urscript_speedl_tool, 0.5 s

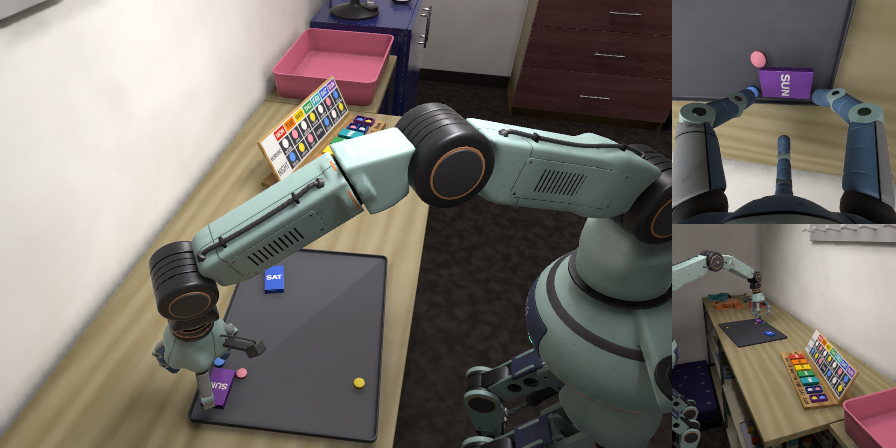R -212 687 452, -11 98 14, -63 4 -77, 74, tips 0 -45 147, 39 22 147, -39 22 147. Base. Camera 741, 0 64 77, 100 0 0

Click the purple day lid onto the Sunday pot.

speedl(in_tool([0.001, -0.005, 0.004, -0.21, 0.08, 0.01]), a=5)
rq_move(102)
set_thumb([0.000, -0.012, 0.000])
set_index([0.011, 0.007, -0.002])
set_middle([-0.011, 0.006, 0.000])
set_base([0.000, 0.000, 0.000])
